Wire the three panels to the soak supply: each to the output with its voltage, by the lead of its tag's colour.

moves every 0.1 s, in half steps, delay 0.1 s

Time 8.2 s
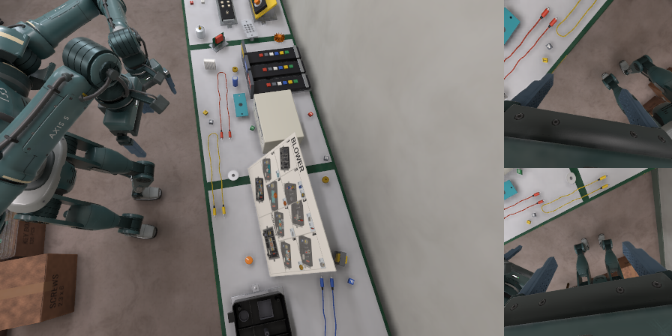C569 R438631325501600500498500400110e396590264 L423675379509599490425500434110e383636449

B503505499
B505510499
B507514499
B509517498
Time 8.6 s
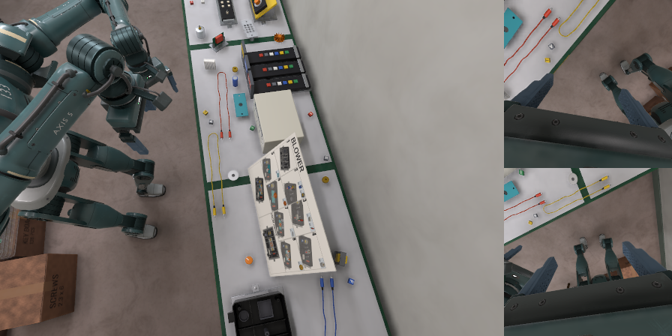C569 R439631327501600500498500400110e397590266 L424675381509599490425500434110e384636451

B511520498
B512524497
B514527497
B515529497
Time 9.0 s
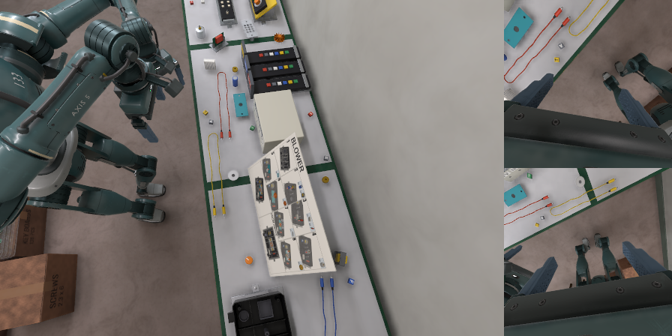C569 R444631336501600500497500400110e401590274 L430675390509599490424500435110e389636459

B516531497
B518534496
B519536496
B519537496
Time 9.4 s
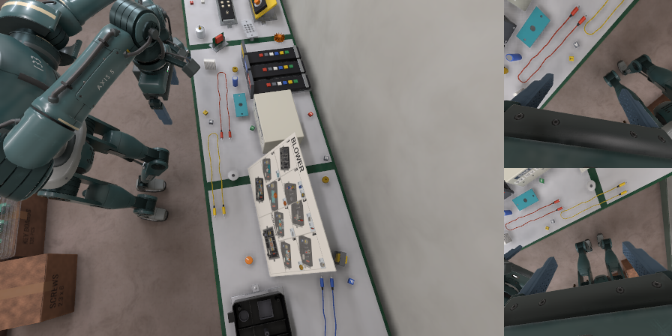C569 R451631348501600500496500400110e407590287 L438675403509599489424500436110e398636472

B520538496
B520538496
B520538496
B520538496
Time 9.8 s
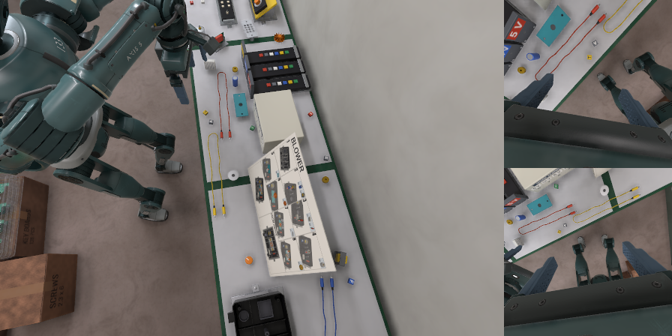C569 R461631363501600500495500400110e416590302 L448675418509599489423500436110e408636487

B520538495
B519536496
B518535496
B517534496
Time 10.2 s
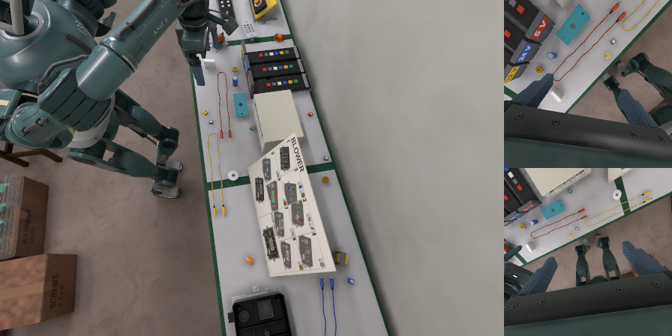C569 R470631378500600500494500400110e424590317 L457675433509599489422500437110e419636502

B516531496
B515528497
B514526498
B512523498
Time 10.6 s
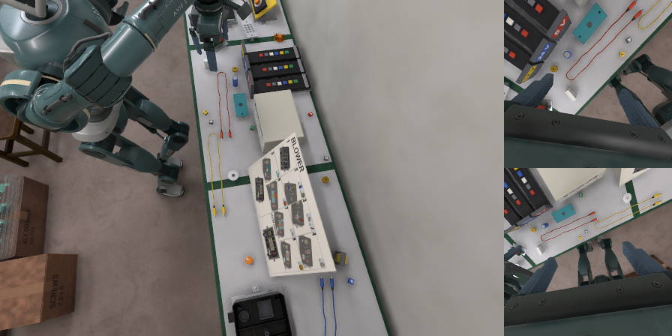C569 R477631389501600500493500400110e431590330 L466675444509599489421500438110e428636515

B510520498
B508516498
B506512498
B504508499
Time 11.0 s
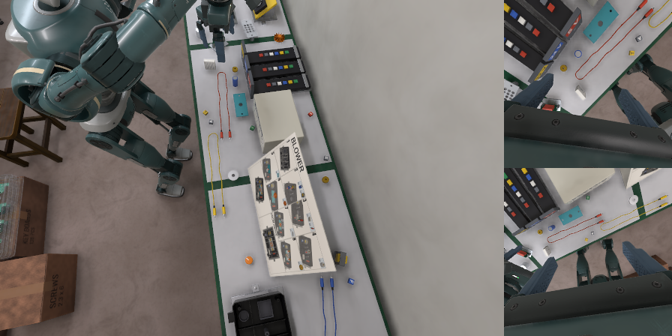C569 R482631397500600500492500400110e436590338 L470675452509599489421500439110e434636523

B503505500
hold
hold
hold
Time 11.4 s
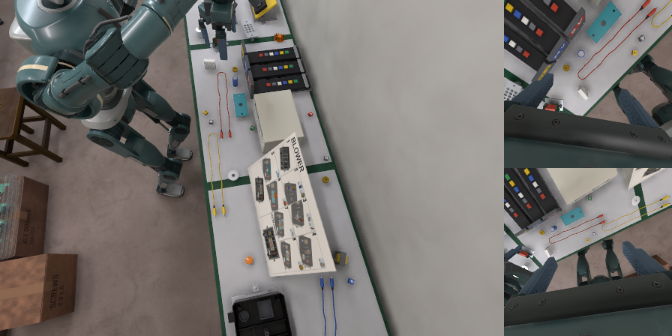C569 R483631398500600500492500400110e437590341 L472675453509599489421500439110e436636526

hold
hold
R499508493500502500500 L502504493500502500500
R495516480500506500491 L502508484500504500491
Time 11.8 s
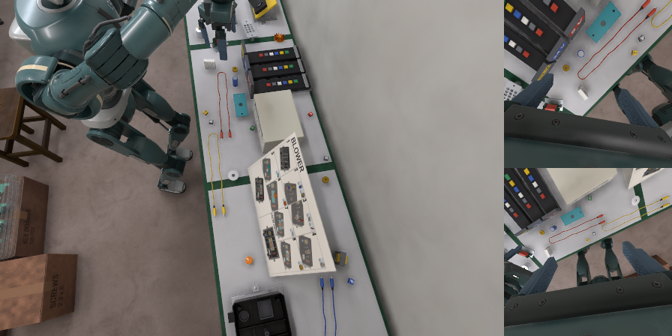C569 R483631398501600500492500400110e437590340 L472675453509599489421500439110e436636526

R494530462500510497500 L504516469500506500500
R490542446500514497488 L507524458500508500482
R488554432500518497500 L508530445500512500500
R486562425500522497491e478514424 L510532438500514500491
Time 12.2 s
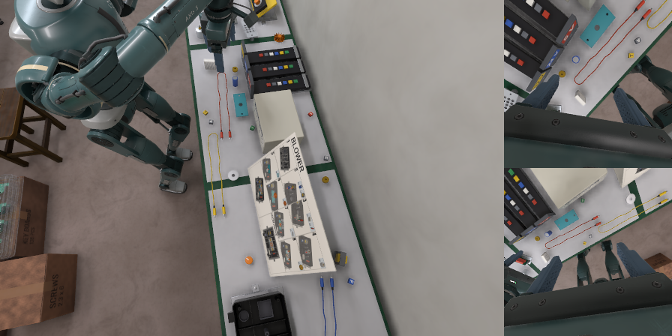C569 R481639389502600500483500401092e436592331 L473679446508599489418500443092e440637522

R485564423499522496500 L507534435500514500500
R484562422497522497490 L507534438500512500491
R484562422499522499500 L509534437500514500500
R484564422500522497491 L509534437500514500491
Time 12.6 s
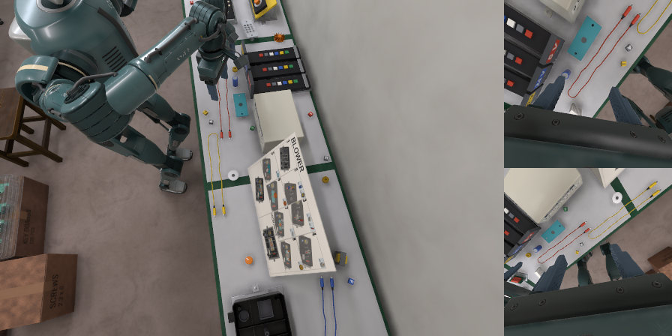C569 R477653372505600498467500406074e430596315 L474687432507599488412500452074e448641511

R484564422499520496500e466526441 L509534437499514499500
R485564423497520497491e465524445 L509534437499514499491
R485562423497522497500e465530448 L510534438500514500500
R485564420497522497491e462534448 L510534438500514500490
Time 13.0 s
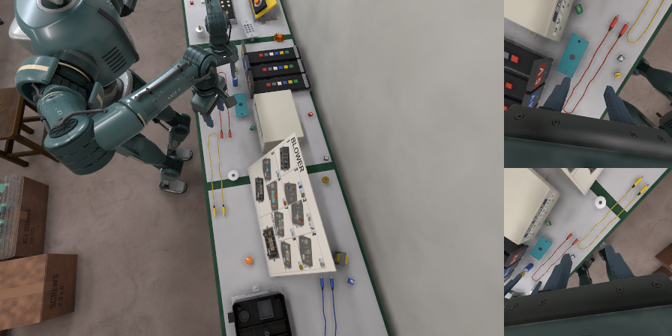C569 R474667355507600496453500412056e423602302 L476694418505599487408500462057e455645499

R485564420497522497500e462536451 L509534437500514500500
R485562423497522497491 L509532437500512500491
R485562423497522497500e460554452 L509532437499512499500
R485562423497520497492 L510534438499514499493
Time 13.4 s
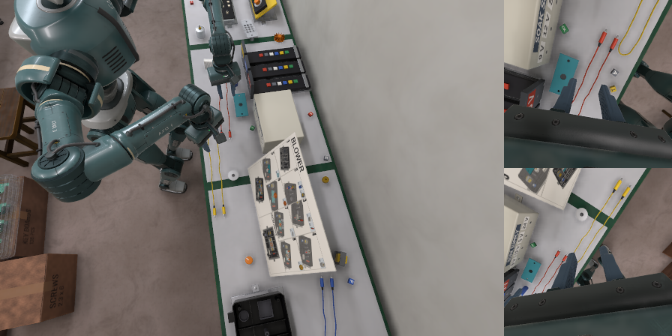C569 R471679340508599493440500420039e415610291 L478701406504599487405500470038e459648486

R486558428497518497500 L507536441500514500500
R487550437497518497497e460546469 L507538444500512500497
R491538453499514499500e471540478 L508544448499510499500e501514446
R494526467499508499500 L505550453499510499500
